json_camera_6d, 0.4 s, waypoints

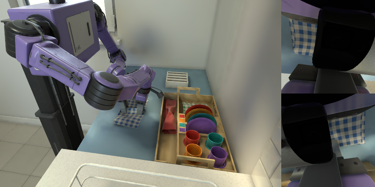R -1 88 921, -11 82 56, 21 -53 82, 26. L -83 81 935, 16 85 51, -21 53 -82, 25. Base. Camera 1405, -2 -84 -54
{"right": {"position": [-0.001, 0.088, 0.921], "rotation": [-0.971, -0.211, 0.114, 0.212, -0.530, 0.821], "gripper": 0.026}, "left": {"position": [-0.083, 0.081, 0.935], "rotation": [0.964, -0.023, -0.266, -0.214, 0.529, -0.821], "gripper": 0.025}, "base": [0.000, 0.000, 0.000]}

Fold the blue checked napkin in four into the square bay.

{"right": {"position": [0.001, 0.090, 0.922], "rotation": [-0.971, -0.212, 0.114, 0.212, -0.530, 0.821], "gripper": 0.017}, "left": {"position": [-0.079, 0.083, 0.936], "rotation": [0.964, -0.024, -0.266, -0.213, 0.530, -0.821], "gripper": 0.016}, "base": [0.000, 0.000, 0.000]}
